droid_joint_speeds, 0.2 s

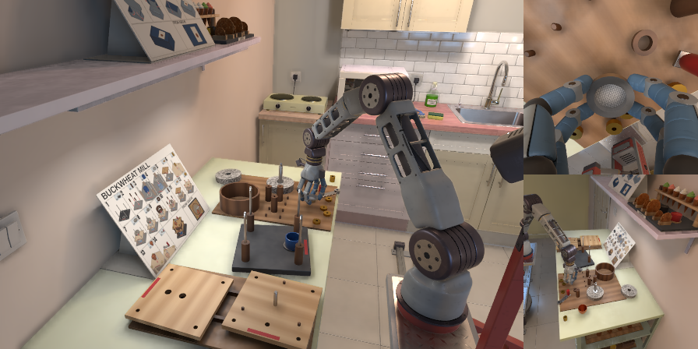R joints 50 36 96 0 48 75, 669 -448 55, 0 0 -100, -57 -82 0, 38, tips 19 -27 146, 18 27 146, -18 27 146, -18 -28 146. Torso joints 388. Base. Camera 550 812 746, 22 -88 -43, -97 -25 1

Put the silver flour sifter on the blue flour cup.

[-0.14, -0.42, 0.13, 0.00, 0.28, -0.12, 0.82, 0.001, 0.009, -0.007, 0.000, -0.018, -0.006, 0.000, -0.018, -0.007, 0.000, 0.014, -0.007, 0.000, 0.000, 0.000, 0.00]
